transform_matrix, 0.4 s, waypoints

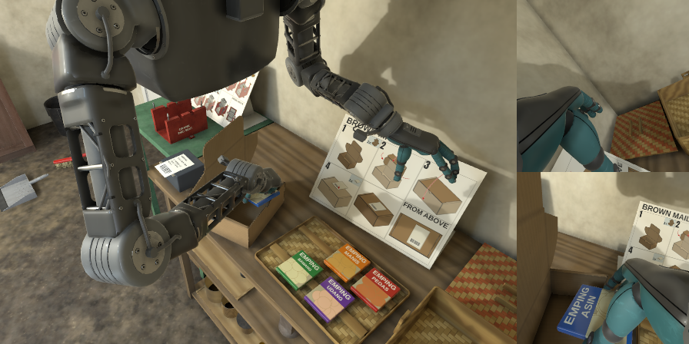R 56 94 125, -33 9 -94, 14 99 4, 55, tips 15 -1 125, 15 94 127, 7 44 63, -10 43 56. L 432 252 302, 36 11 -93, -90 -24 -37, 96, tips 15 12 123, 21 -106 124, 4 -106 125, -13 -107 122. Base. Camera 562 -467 832, -52 57 -64, 74 67 0
right matrix: -0.934 0.143 -0.329 0.056 0.120 0.989 0.089 0.094 0.338 0.044 -0.940 0.125; gripper: 0.055; thumb: 0.015 -0.001 0.125; index: 0.015 0.094 0.127; middle: 0.007 0.044 0.063; ring: -0.010 0.043 0.056
left matrix: 0.260 -0.897 0.358 0.432 -0.966 -0.238 0.106 0.252 -0.010 -0.374 -0.928 0.302; gripper: 0.096; thumb: 0.015 0.012 0.123; index: 0.021 -0.106 0.124; middle: 0.004 -0.106 0.125; ring: -0.013 -0.107 0.122
base: 0.000 0.000 0.000

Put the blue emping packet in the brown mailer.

right matrix: -0.936 -0.195 -0.294 0.011 -0.186 0.981 -0.057 0.086 0.300 0.002 -0.954 0.077; gripper: 0.040; thumb: 0.016 0.013 0.126; index: 0.016 0.080 0.128; ring: -0.010 0.042 0.056
left matrix: 0.259 -0.896 0.361 0.432 -0.966 -0.240 0.098 0.252 -0.001 -0.374 -0.928 0.302
base: -0.001 0.000 0.000
